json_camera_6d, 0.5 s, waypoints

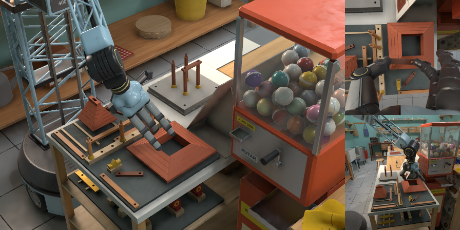R -84 22 1673, 35 58 74, 58 48 -66, 58, tips 0 -42 176, 30 94 177, 0 39 178, -30 108 170. Camera 2041, -2 -79 -62
{"arm": {"position": [-0.084, 0.022, 1.673], "rotation": [0.730, -0.662, 0.168, 0.584, 0.478, -0.656], "gripper": 0.058, "thumb": [0.000, -0.042, 0.176], "index": [0.030, 0.094, 0.177], "middle": [0.000, 0.039, 0.178], "ring": [-0.030, 0.108, 0.170]}}

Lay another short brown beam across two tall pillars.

{"arm": {"position": [-0.065, -0.099, 1.748], "rotation": [0.246, -0.866, 0.436, 0.959, 0.152, -0.238], "gripper": 0.043, "thumb": [0.000, -0.029, 0.173], "index": [0.030, 0.094, 0.177], "middle": [0.000, 0.020, 0.173], "ring": [-0.030, 0.108, 0.170]}}
